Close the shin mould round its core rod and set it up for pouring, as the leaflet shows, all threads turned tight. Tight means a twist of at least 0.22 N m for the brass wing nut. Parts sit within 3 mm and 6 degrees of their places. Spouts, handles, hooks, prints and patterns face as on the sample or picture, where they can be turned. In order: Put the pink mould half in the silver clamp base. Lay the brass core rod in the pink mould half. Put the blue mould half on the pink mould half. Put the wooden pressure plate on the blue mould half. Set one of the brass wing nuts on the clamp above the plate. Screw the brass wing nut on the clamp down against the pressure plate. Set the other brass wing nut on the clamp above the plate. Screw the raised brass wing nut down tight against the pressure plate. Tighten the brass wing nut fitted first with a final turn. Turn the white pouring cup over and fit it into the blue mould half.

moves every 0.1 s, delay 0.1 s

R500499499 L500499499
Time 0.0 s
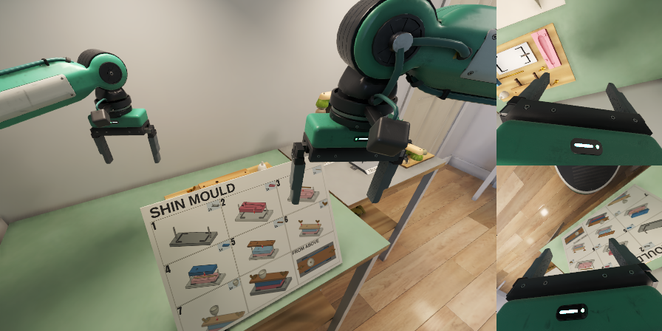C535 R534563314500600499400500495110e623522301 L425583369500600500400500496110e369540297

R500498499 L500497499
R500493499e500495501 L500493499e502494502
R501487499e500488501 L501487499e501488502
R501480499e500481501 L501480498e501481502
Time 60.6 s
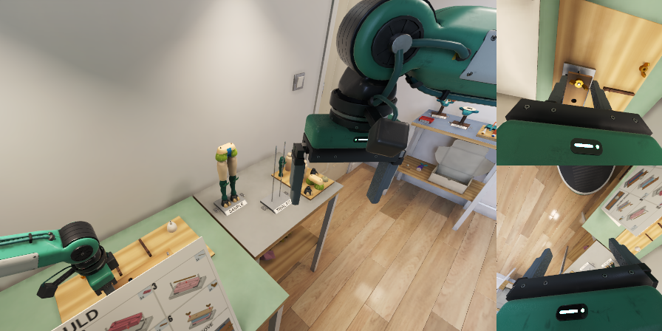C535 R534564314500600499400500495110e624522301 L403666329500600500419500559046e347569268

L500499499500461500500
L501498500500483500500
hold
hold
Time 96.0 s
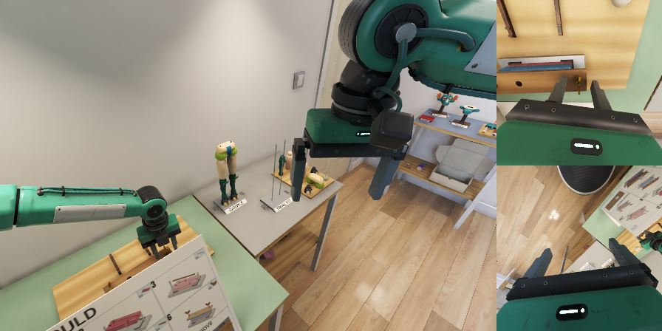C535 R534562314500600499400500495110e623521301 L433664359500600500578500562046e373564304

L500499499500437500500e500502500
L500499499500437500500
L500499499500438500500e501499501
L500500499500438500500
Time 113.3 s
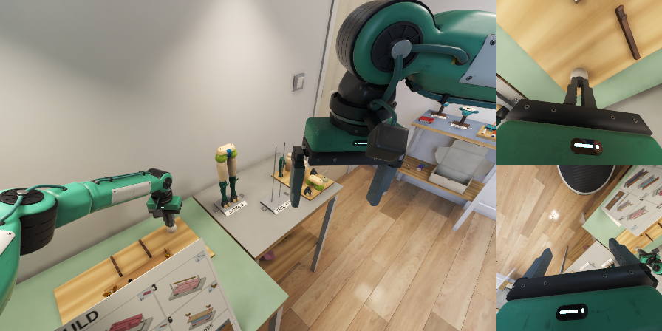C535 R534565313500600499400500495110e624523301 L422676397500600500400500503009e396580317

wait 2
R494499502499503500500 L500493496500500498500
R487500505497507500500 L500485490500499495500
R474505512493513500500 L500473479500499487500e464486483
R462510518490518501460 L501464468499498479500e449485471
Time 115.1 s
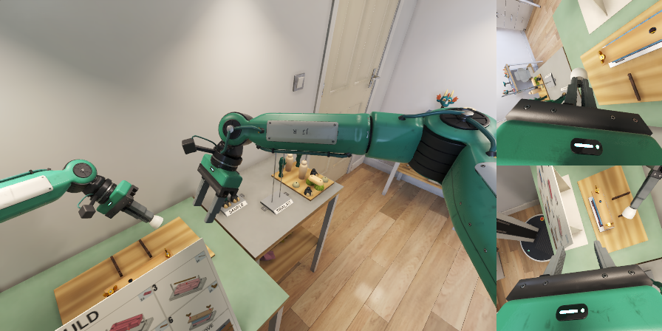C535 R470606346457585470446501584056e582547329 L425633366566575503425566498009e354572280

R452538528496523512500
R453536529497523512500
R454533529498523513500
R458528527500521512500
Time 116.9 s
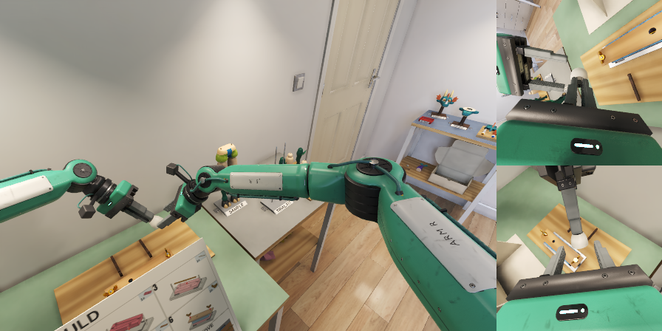C535 R436633366426567496496500600056e559573332 L425633366566575503425566498009e354572280

R492507498
R492506498
R493505499
R494505499
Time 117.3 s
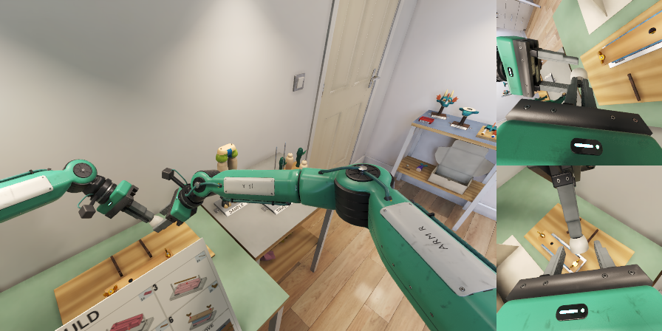C535 R432637366426567496496500600056e555576331 L425633366566575503425566498009e354572280

R496504499
R497502499
R499500498
hold
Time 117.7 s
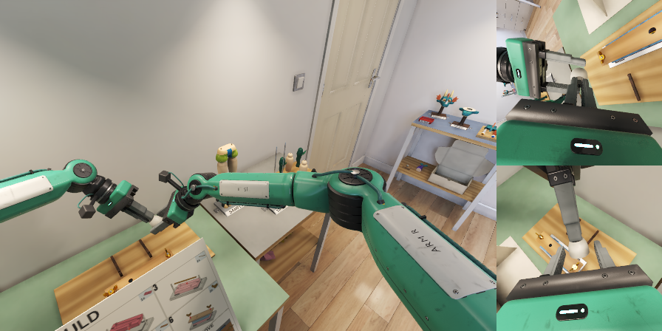C535 R430639366426567496496500600056e552577331 L425633366566575503425566498009e354572280

R502499499500500500477
hold
R501499499
hold
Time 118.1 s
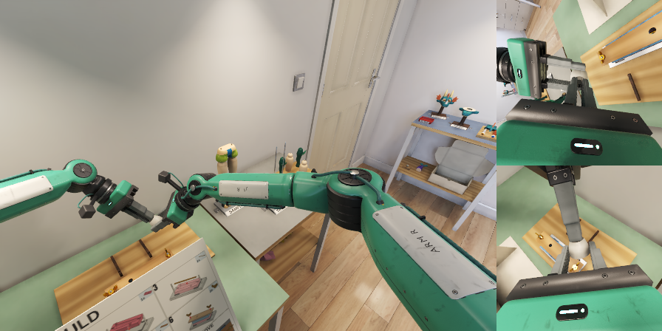C535 R430639366426567496496501600037e552578331 L425633366566575503425566498009e354572280

hold
R501498499500500500495
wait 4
R502497498
hold
hold
R501498498
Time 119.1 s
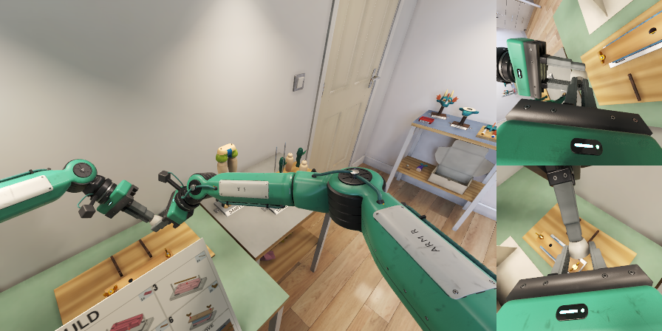C535 R430639366426567496496501600037e552577331 L425632366567574503426567498009e354572280

hold
L500500499500500500540
L500500499500500500540
L501499499500500500539
hold
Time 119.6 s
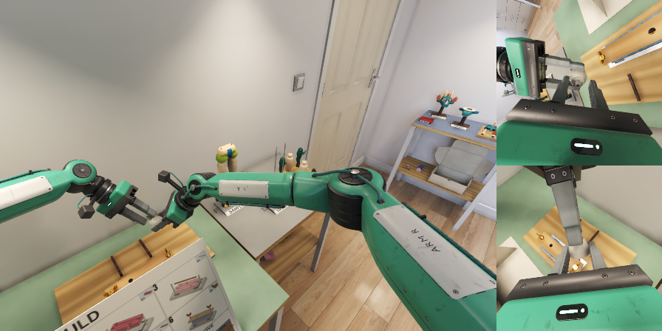C535 R430639365426567496496501600037e553577331 L425633366567574503426567498056e354572280

L501498499
L497494499e501496502
R501499499499501500500 L493490499
R501499499492508500500 L491487499
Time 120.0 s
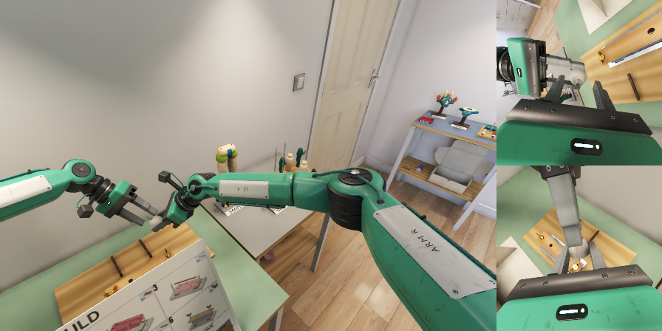C535 R430639365426567496496501600037e553578331 L424632366567574503426567498056e354572280

R501499498482517500500 L491487498
R501498499470527499500 L495491499
R501498499460536499500e492485501 L499496499
R501498499455540499500
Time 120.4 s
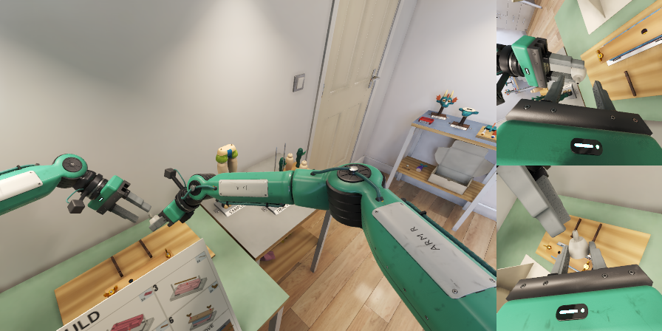C535 R430639365426567496524532592037e552575331 L421628366567574503426567498056e353570278

R502498499454542499500
R502498499454542499500
R501498499454542499500
R501499499454542499500
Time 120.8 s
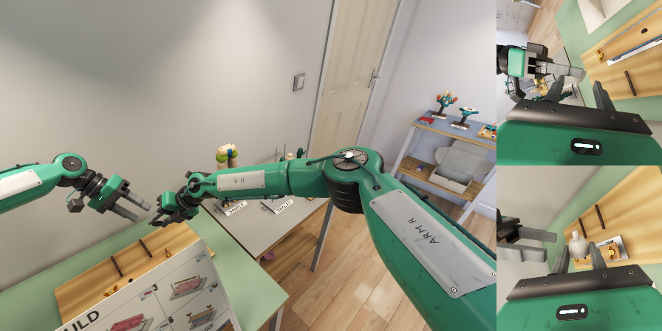C535 R430639365426567496564572526037e549566331 L421628366567574503426567498056e353570278

R501499499454541499500
R501498499454541499500
R501498499454542499500
R501498499454542499500
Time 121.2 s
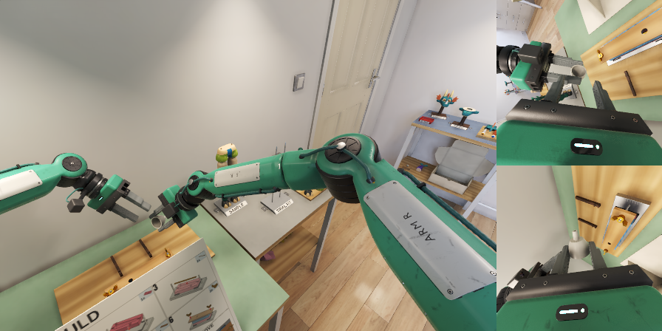C535 R430639365426567496555559441037e546560331 L421628366567574503426567498056e353570278

R501499499455541499500
R501499499462534499500
R501498499472525500500
R501499499484514500500
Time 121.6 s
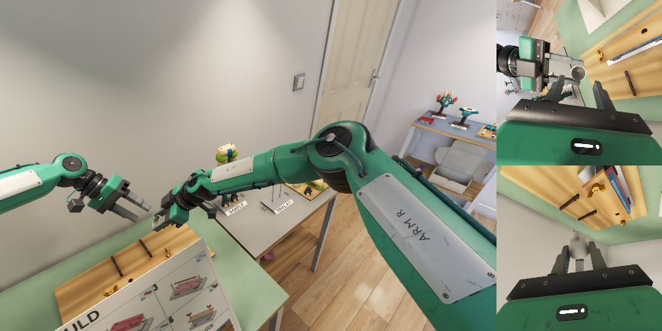C535 R430639366426567497512508401037e541553329 L421628366567574503426567498056e353570278

R502499499
hold
hold
hold
hold
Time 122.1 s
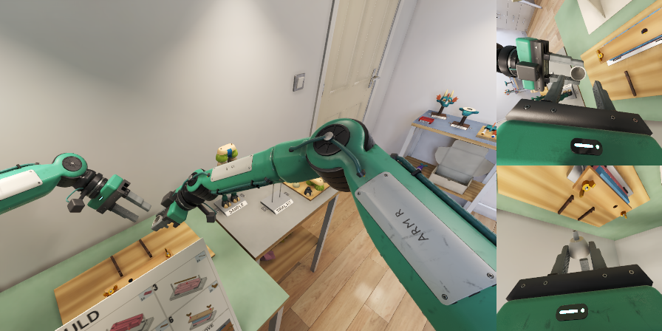C535 R430639366426567496504499400037e540552329 L421628366567574503426567498056e353570278

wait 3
L507503499
L513508500
L515511500
L513510499e506503509
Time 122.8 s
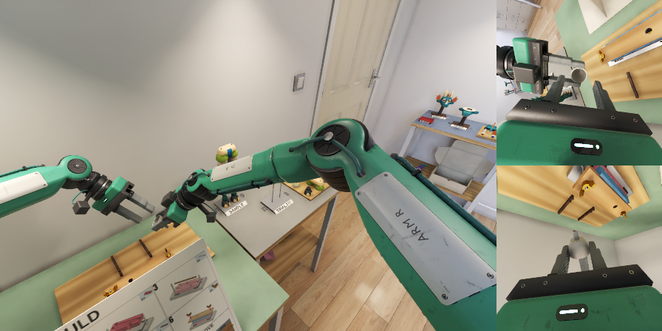C535 R430639366426567496504499400037e540552329 L424630366567574503426567498056e354571279

L511509499e505500508
L510509499e505503507
L510509499
L509507499
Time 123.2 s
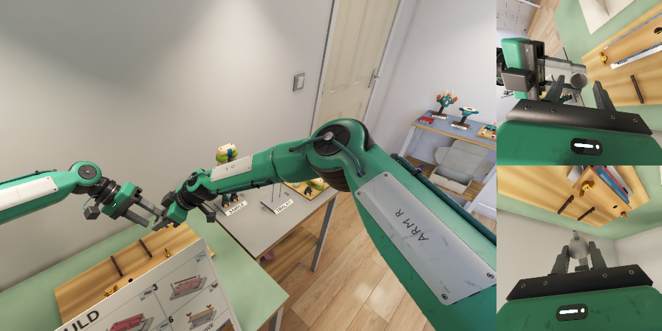C535 R430639365426567496504499400037e540552329 L428635366567574503426567498056e355572281

L508506499
L506504499
L504502499
hold
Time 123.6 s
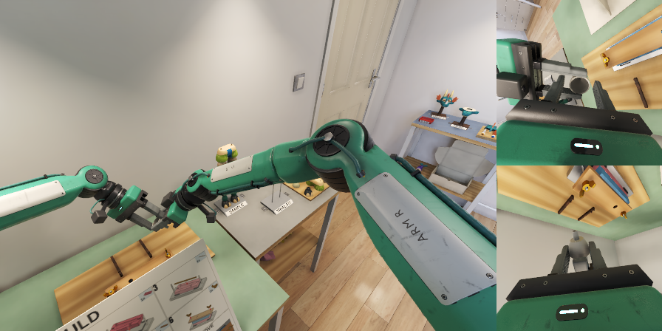C535 R430639365426567496504499400037e540552329 L431638366567574503426567498056e356573283

hold
L501499499500500500477
hold
hold
hold
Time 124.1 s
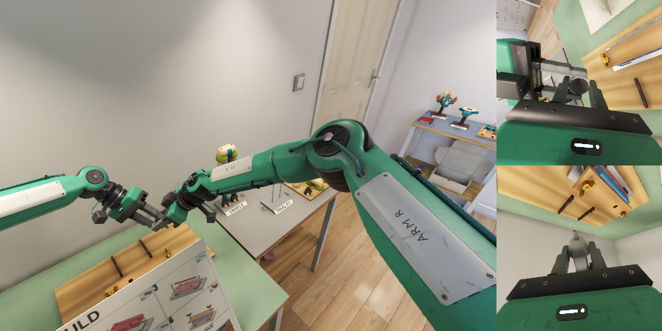C535 R430639366426567496504499400037e540552329 L431638366567574503426567498037e356574283

hold
L501499499500500501495
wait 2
R501499498500500500519
hold
